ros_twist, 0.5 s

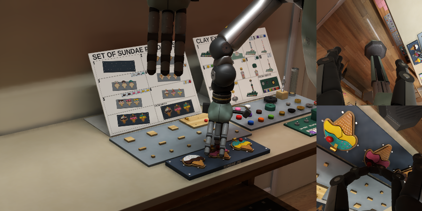R 279 -447 45, 0 -1 -100, 18 98 -1, 0, tips 0 -9 129, 23 99 132, 0 5 131, -23 99 132. L 449 185 507, 0 0 -100, 0 -100 0, 126, tips 0 76 145, 23 -74 147, 0 -74 147, -23 -74 147. Base. Camera 434 1120 765, 3 -93 -36, -100 -4 4

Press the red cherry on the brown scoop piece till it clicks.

right_twist: {linear: {x: 0.028, y: 0.040, z: -0.006}, angular: {x: 0.10, y: -0.03, z: -0.01}}
right_gripper: {position: 0.000}
right_thumb: {thumb_x: 0.000, thumb_y: 0.000, thumb_z: 0.000}
right_index: {index_x: 0.000, index_y: 0.000, index_z: 0.000}
right_middle: {middle_x: 0.000, middle_y: 0.000, middle_z: 0.000}
right_ring: {ring_x: 0.000, ring_y: -0.003, ring_z: 0.002}
left_twist: {linear: {x: 0.000, y: 0.000, z: 0.000}, angular: {x: 0.00, y: 0.00, z: 0.00}}
left_gripper: {position: 0.126}
left_thumb: {thumb_x: 0.000, thumb_y: 0.000, thumb_z: 0.000}
left_index: {index_x: 0.000, index_y: 0.000, index_z: 0.000}
left_middle: {middle_x: 0.000, middle_y: 0.000, middle_z: 0.000}
left_ring: {ring_x: 0.000, ring_y: 0.000, ring_z: 0.000}
cmd_vel: {linear: {x: 0.000, y: 0.000}, angular: {z: 0.000}}
